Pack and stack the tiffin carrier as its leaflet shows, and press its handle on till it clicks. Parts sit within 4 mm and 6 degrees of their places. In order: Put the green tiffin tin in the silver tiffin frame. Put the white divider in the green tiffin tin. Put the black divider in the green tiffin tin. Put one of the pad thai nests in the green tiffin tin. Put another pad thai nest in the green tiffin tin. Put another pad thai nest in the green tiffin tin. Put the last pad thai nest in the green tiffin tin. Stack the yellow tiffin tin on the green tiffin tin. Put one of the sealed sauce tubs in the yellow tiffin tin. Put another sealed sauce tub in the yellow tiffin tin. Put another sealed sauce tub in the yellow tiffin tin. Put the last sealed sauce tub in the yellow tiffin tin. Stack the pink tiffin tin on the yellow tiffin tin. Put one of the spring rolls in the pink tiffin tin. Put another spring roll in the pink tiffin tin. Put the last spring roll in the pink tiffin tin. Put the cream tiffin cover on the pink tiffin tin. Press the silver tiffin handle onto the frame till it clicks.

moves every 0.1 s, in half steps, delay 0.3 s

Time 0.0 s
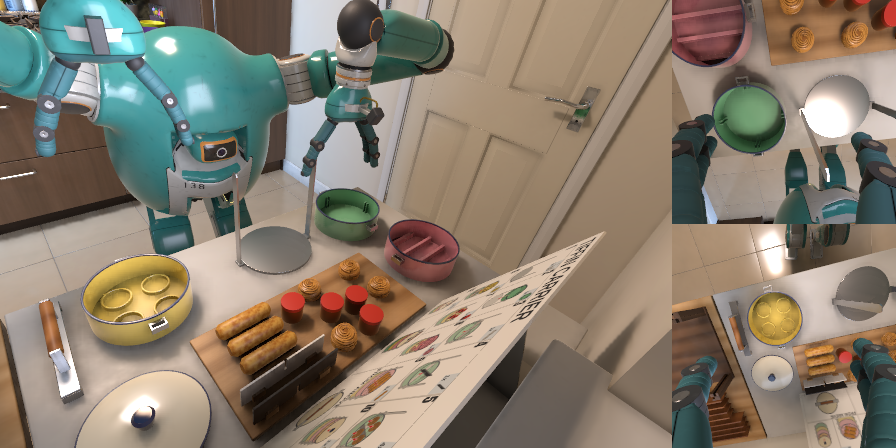C536 R442549353501600500584499554126t500425646i512574647m488574647e369511351 L513575406500600501416500446126t500575645i512426647m488426647e558529464

hold
L493494496500496500500
L481486489500490500500
L464478483500484500500
L452472483500480500500
L447476492500478500500
L449486505500480500500
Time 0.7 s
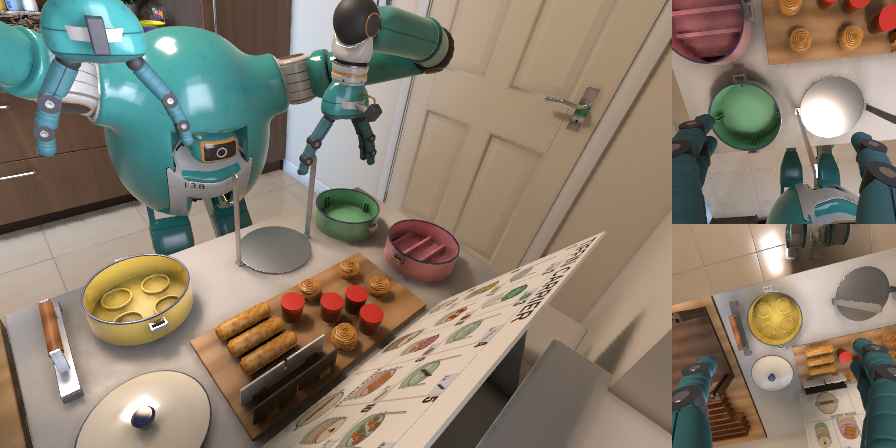C536 R442549353501600500584499554126t500425646i512574647m488574647e369511351 L510573405500600501418500442126t500575645i512426647m488426647e557528462

L456500518500482500500
L467510527499484502500
L483518533499484502500
L499524536500484500500
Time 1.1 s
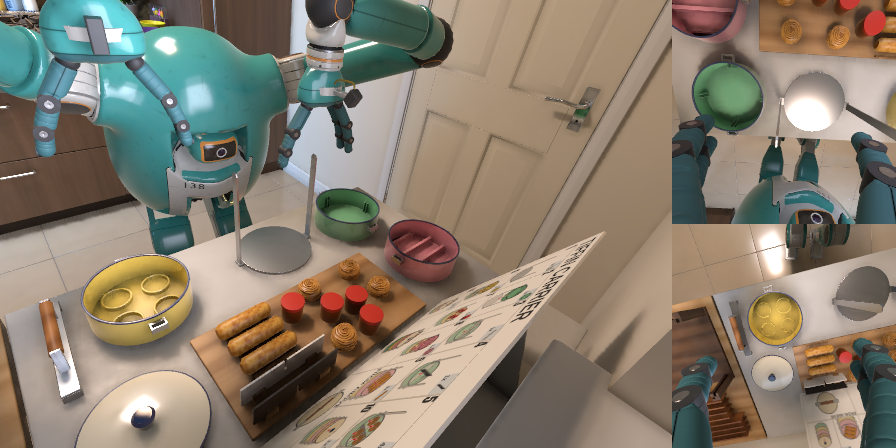C536 R441549353501600500584499554126t500425646i512574647m488574647e369511351 L501569404500600501427501432126t500575645i512426647m488426647e553524454

L518528531502484501500e514504540
L535528524502482501500e517510548
L549522512500478500500
L561520501500476500500
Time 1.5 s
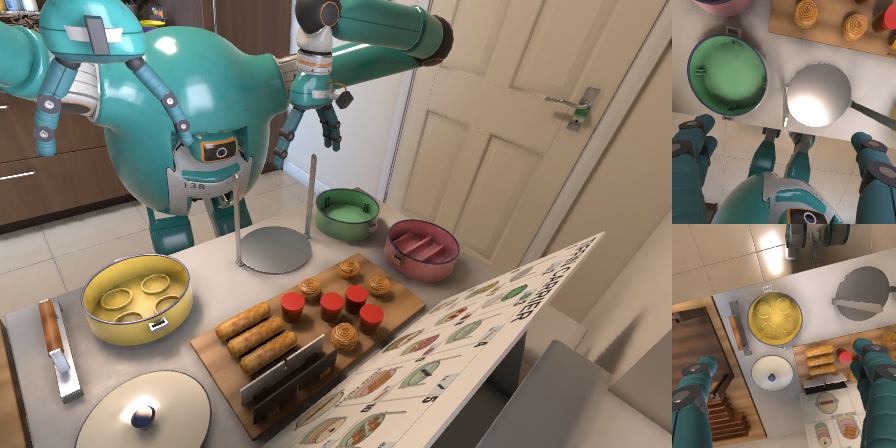C536 R442549353501600500584499554126t500425646i512574647m488574647e369511351 L497573411500600500437500422126t500575645i512426647m488426647e554524456

L560514493500478500500
L548510493500484500500
L529504493498492499500
hold
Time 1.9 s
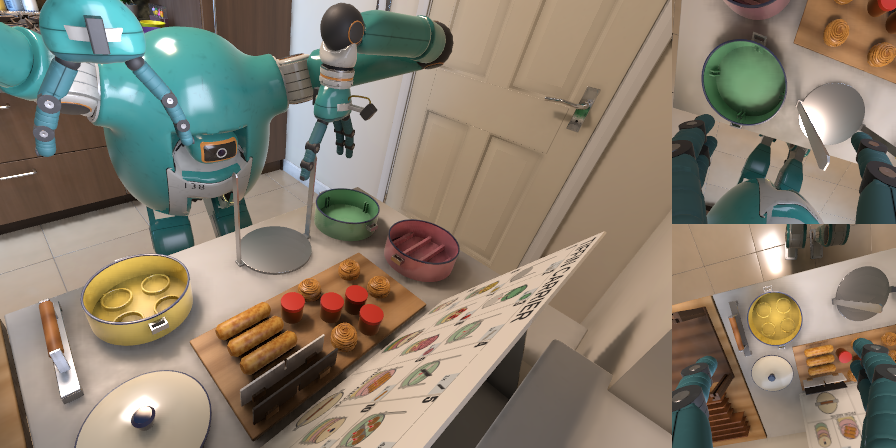C536 R442549353501600500584499554126t500425646i512574647m488574647e369511351 L508578413500600500451500413126t500575645i512426647m488426647e558527466

hold
hold
B501500506
B502500521
B503501538
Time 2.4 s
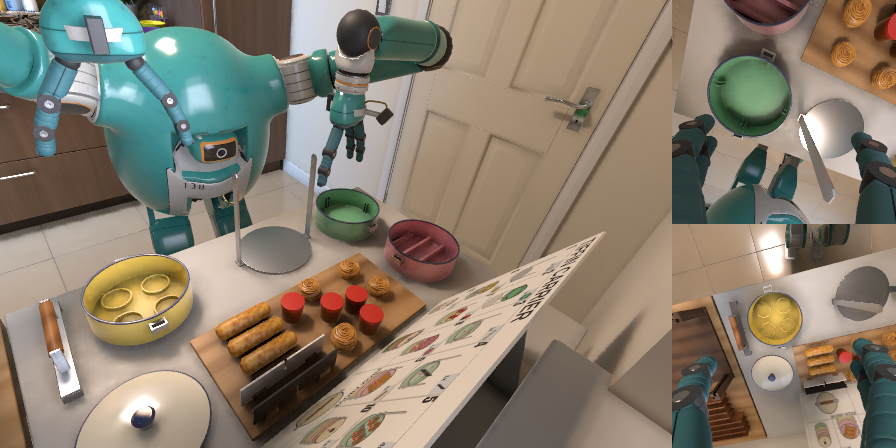C536 R442549353501600500584499554126t500425646i512574647m488574647e369511351 L513579412500600500455500411126t500575645i512426647m488426647e559529470

B504501547
B504501544
B503501530
hold
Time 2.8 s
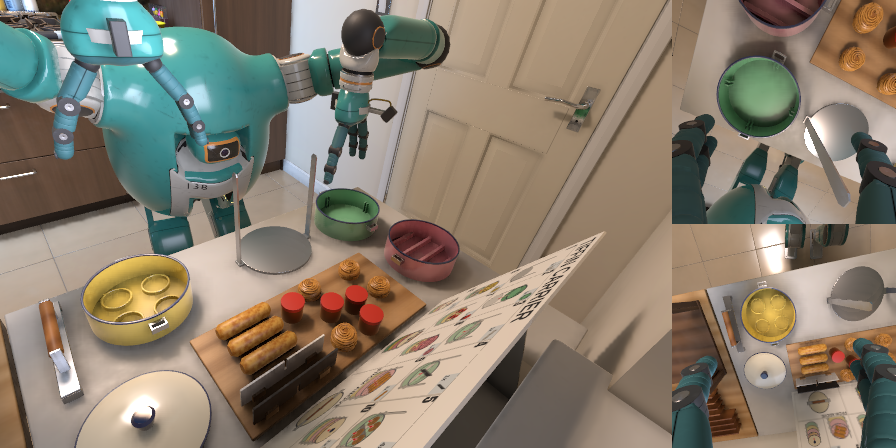C536 R448549354501600500581499558126t500425646i512574647m488574647e376511348 L516579417500600500460500408126t500575645i512426647m488426647e559529478

hold
hold
hold
hold
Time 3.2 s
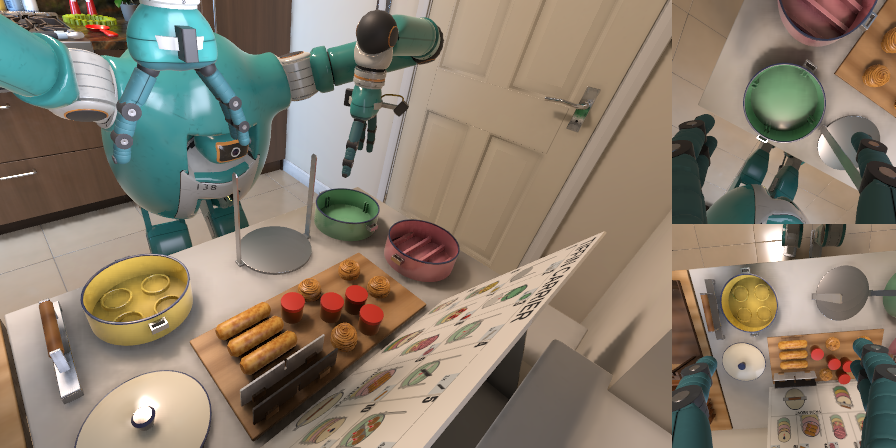C536 R460549356500600500575500566126t500425646i512574647m488574647e389511343 L522579425500600499469499405126t500575645i512426647m488426647e558529490

hold
E491489
E477471
E466457
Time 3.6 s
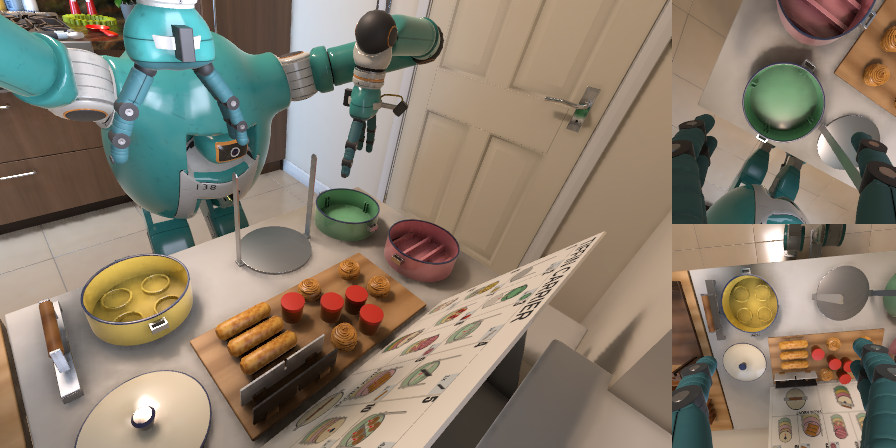C536 R460549356501600500576499565126t500425646i512574647m488574647e388511343 L522579425500600500469500405126t500575645i512426647m488426647e558529489

E469461
hold
hold
hold
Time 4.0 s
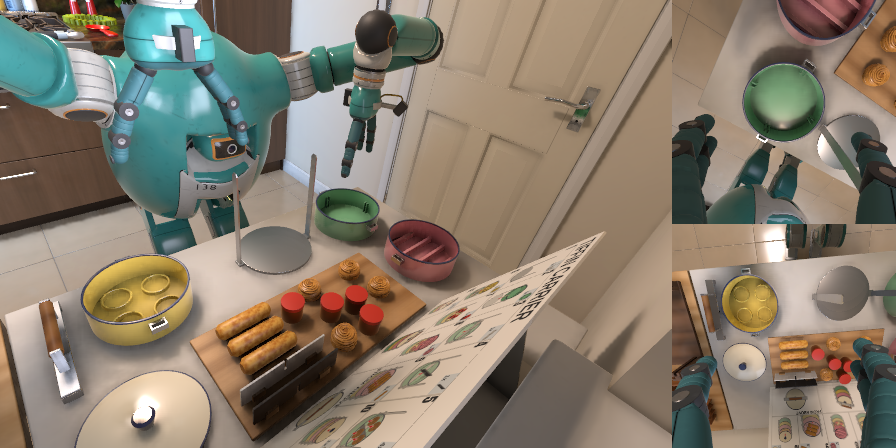C536 R460549356501600500576499565126t500425646i512574647m488574647e388511343 L522579425500600500469500405126t500575645i512426647m488426647e558529489

hold
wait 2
L500504500
L499518502
L499538502
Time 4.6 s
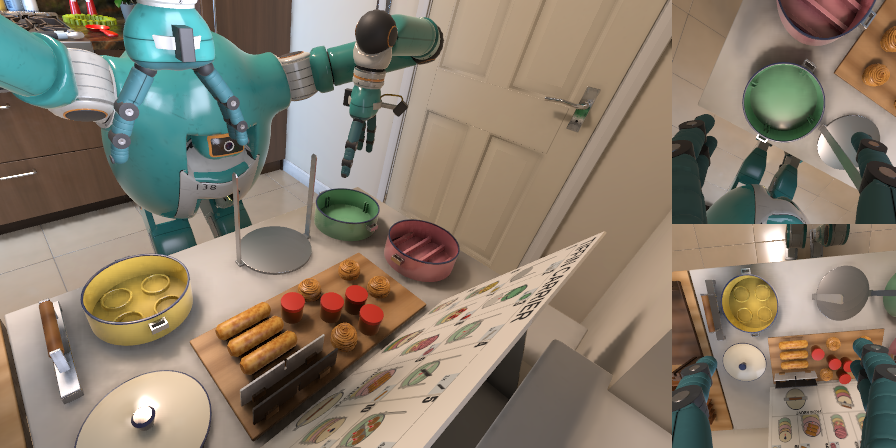C536 R460549356501600500576499565126t500425646i512574647m488574647e388511343 L522579425500600500469500405126t500575645i512426647m488426647e558529489

L500560500
L500572500
L500562500
L503544500500498500500
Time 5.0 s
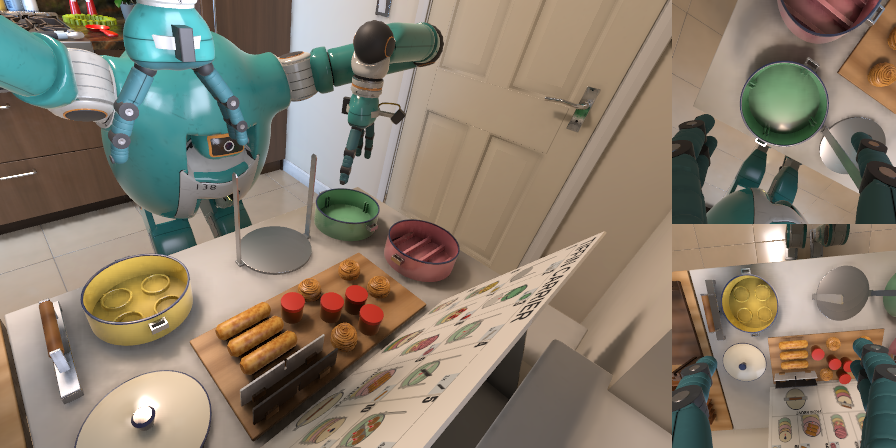C536 R460549356501600500576499565126t500425646i512574647m488574647e388511343 L522584425500600500469500405126t500575645i512426647m488426647e559530489

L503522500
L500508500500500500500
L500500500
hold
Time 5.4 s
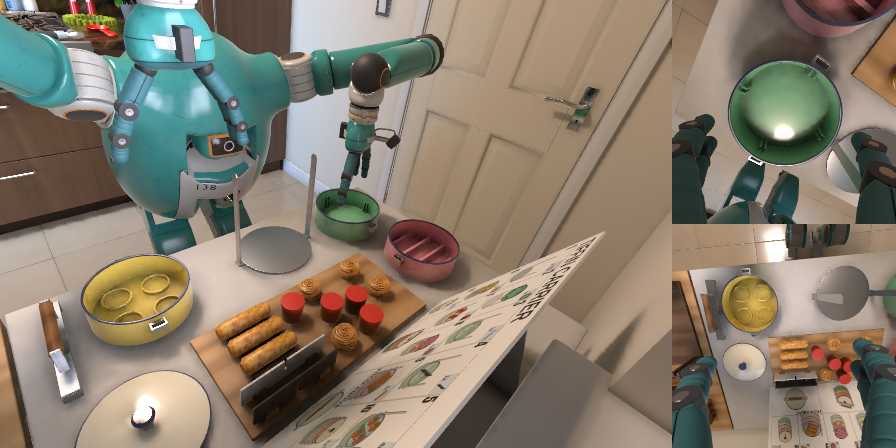C536 R460549356501600500576499565126t500425646i512574647m488574647e388511343 L522596425500600500470500405126t500575645i512426647m488426647e560535488

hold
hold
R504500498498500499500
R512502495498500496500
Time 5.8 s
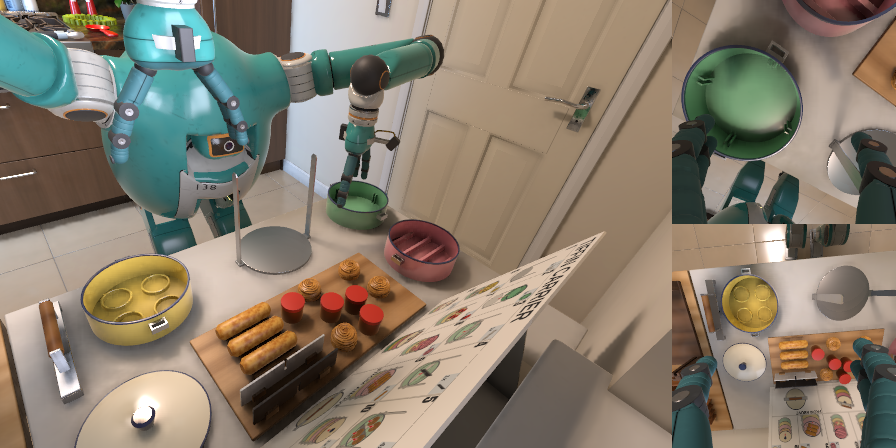C536 R460549356501600500576499565126t500425646i512574647m488574647e388511343 L522597425500600500469500405126t500575645i512426647m488426647e561536488

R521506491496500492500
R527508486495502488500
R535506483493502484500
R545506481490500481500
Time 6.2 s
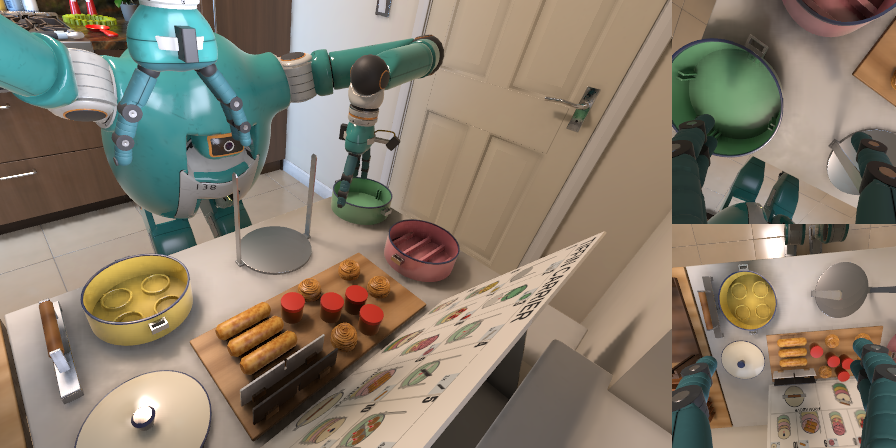C536 R461549355503600499576498565126t500425646i512574647m488574647e389511343 L522596425500600500469500405126t500575645i512426647m488426647e561536488

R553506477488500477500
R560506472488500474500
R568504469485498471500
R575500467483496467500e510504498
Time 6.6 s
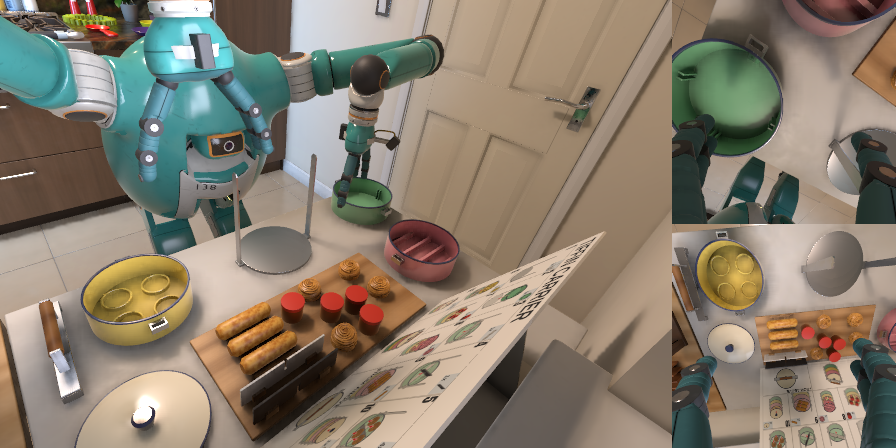C536 R469550352513599494576494565126t500425646i512574647m488574647e390512342 L522596425500600500469500405126t500575645i512426647m488426647e561536488

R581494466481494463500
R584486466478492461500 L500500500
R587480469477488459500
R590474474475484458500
